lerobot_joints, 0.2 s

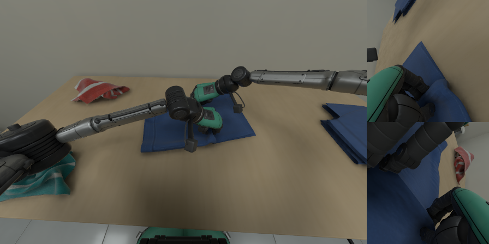R joints -67 141 64 86 136 -30 -88, 630 -71 819, 46 11 -88, -12 99 6, 4, tips 15 42 122, 20 61 125, 4 60 125, -13 56 122, -28 57 110. L joints 78 27 -75 111 58 -60 -6, 467 -91 819, 27 0 -96, -13 99 -4, 1, tips 16 -45 121, 21 -62 126, 4 -60 126, -13 -56 123, -28 -56 109. Torso joints 159. Base. Head 0 35. Camera 188 0 1196, 66 0 -75, 0 -100 0
{"right_j1.pos": -66.8, "right_j2.pos": 140.8, "right_j3.pos": 63.7, "right_j4.pos": 85.6, "right_j5.pos": 136.0, "right_j6.pos": -30.1, "right_j7.pos": -87.7, "right_grip.pos": 4, "right_thumb_x.pos": 14.8, "right_thumb_y.pos": 41.8, "right_thumb_z.pos": 121.9, "right_index_x.pos": 20.0, "right_index_y.pos": 61.3, "right_index_z.pos": 125.4, "right_middle_x.pos": 4.1, "right_middle_y.pos": 59.9, "right_middle_z.pos": 125.1, "right_ring_x.pos": -12.8, "right_ring_y.pos": 56.0, "right_ring_z.pos": 122.1, "right_little_x.pos": -28.1, "right_little_y.pos": 56.9, "right_little_z.pos": 109.6, "left_j1.pos": 78.4, "left_j2.pos": 27.0, "left_j3.pos": -74.9, "left_j4.pos": 110.9, "left_j5.pos": 58.4, "left_j6.pos": -60.3, "left_j7.pos": -6.2, "left_grip.pos": 1, "left_thumb_x.pos": 15.5, "left_thumb_y.pos": -45.2, "left_thumb_z.pos": 120.8, "left_index_x.pos": 20.9, "left_index_y.pos": -61.9, "left_index_z.pos": 125.7, "left_middle_x.pos": 3.6, "left_middle_y.pos": -59.7, "left_middle_z.pos": 125.6, "left_ring_x.pos": -12.7, "left_ring_y.pos": -56.1, "left_ring_z.pos": 122.7, "left_little_x.pos": -27.9, "left_little_y.pos": -56.0, "left_little_z.pos": 109.5, "t1.pos": 159.4, "forward.pos": 0.0, "left.pos": 0.0, "turn_left.pos": 0.0, "pan.pos": 0.0, "tilt.pos": 35.1}

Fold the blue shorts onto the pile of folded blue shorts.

{"right_j1.pos": -66.0, "right_j2.pos": 141.0, "right_j3.pos": 63.0, "right_j4.pos": 85.4, "right_j5.pos": 136.7, "right_j6.pos": -30.2, "right_j7.pos": -87.9, "right_grip.pos": 0, "right_thumb_x.pos": 19.7, "right_thumb_y.pos": 69.7, "right_thumb_z.pos": 107.7, "right_index_x.pos": 20.0, "right_index_y.pos": 40.3, "right_index_z.pos": 117.4, "right_middle_x.pos": 5.0, "right_middle_y.pos": 49.0, "right_middle_z.pos": 120.9, "right_ring_x.pos": -12.8, "right_ring_y.pos": 54.1, "right_ring_z.pos": 121.1, "right_little_x.pos": -27.0, "right_little_y.pos": 56.3, "right_little_z.pos": 109.6, "left_j1.pos": 78.7, "left_j2.pos": 26.9, "left_j3.pos": -74.8, "left_j4.pos": 110.8, "left_j5.pos": 59.0, "left_j6.pos": -60.9, "left_j7.pos": -6.2, "left_grip.pos": 0, "left_thumb_x.pos": 19.6, "left_thumb_y.pos": -69.4, "left_thumb_z.pos": 107.6, "left_index_x.pos": 20.0, "left_index_y.pos": -41.2, "left_index_z.pos": 117.6, "left_middle_x.pos": 4.0, "left_middle_y.pos": -49.4, "left_middle_z.pos": 121.1, "left_ring_x.pos": -12.6, "left_ring_y.pos": -53.7, "left_ring_z.pos": 122.1, "left_little_x.pos": -27.8, "left_little_y.pos": -56.4, "left_little_z.pos": 109.5, "t1.pos": 159.3, "forward.pos": 0.1, "left.pos": 0.0, "turn_left.pos": 0.0, "pan.pos": 0.0, "tilt.pos": 35.1}
